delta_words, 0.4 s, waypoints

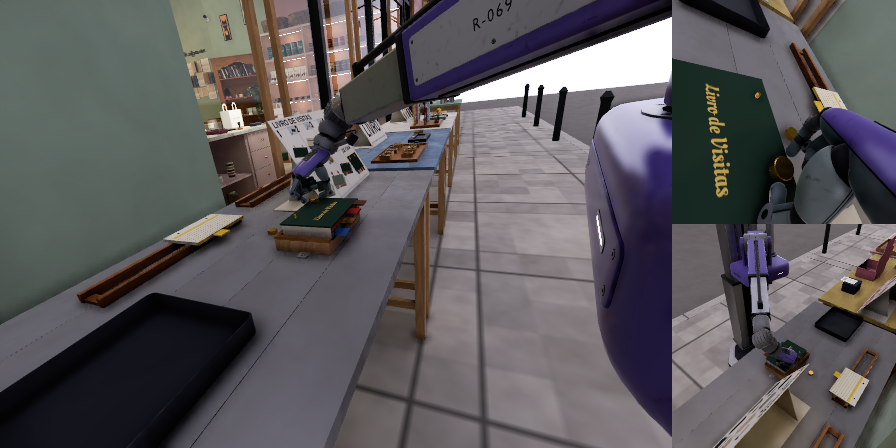R -89 244 739, 1 100 -1, -91 1 -41, 14, tips 17 23 104, 17 72 106, 7 34 80, -8 29 71, -18 31 63. Base. Camera 1107, -5 39 92, 99 12 0

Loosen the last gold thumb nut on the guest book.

R right 3 cw 54 close 1t500500500i500500500m500502506r500501504l500501503 B500500500
